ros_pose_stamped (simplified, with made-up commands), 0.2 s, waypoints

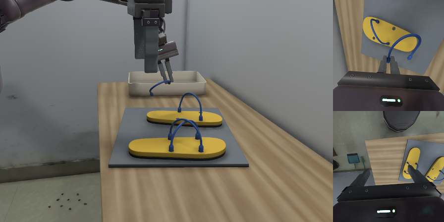R 463 -219 1122, 0 0 -100, 0 100 0, 110. L 615 230 960, 27 -14 -95, -96 5 -28, 9. Base. Camera 381 -739 1221, 21 91 -35, 97 -22 1
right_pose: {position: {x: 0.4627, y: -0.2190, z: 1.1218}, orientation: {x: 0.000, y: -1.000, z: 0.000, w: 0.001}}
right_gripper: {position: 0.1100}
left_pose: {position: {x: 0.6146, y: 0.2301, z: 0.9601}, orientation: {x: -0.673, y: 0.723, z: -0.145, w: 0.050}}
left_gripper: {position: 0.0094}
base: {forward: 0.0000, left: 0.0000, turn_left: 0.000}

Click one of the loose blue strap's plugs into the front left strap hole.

right_pose: {position: {x: 0.4626, y: -0.2189, z: 1.1219}, orientation: {x: 0.000, y: -1.000, z: -0.001, w: 0.001}}
left_pose: {position: {x: 0.6309, y: 0.2195, z: 0.9768}, orientation: {x: -0.690, y: 0.694, z: -0.206, w: 0.007}}
left_gripper: {position: 0.0000}
base: {forward: -0.0001, left: 0.0000, turn_left: 0.000}
